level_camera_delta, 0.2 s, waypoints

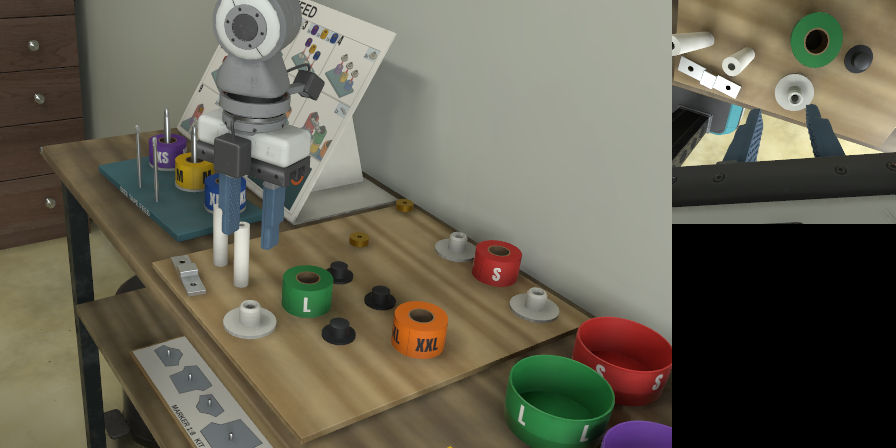R -65 381 732, -1 100 0, 85 1 -52, 42. Camera 1319, 3 45 89, 100 -7 0

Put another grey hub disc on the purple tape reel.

R503536486500495499500
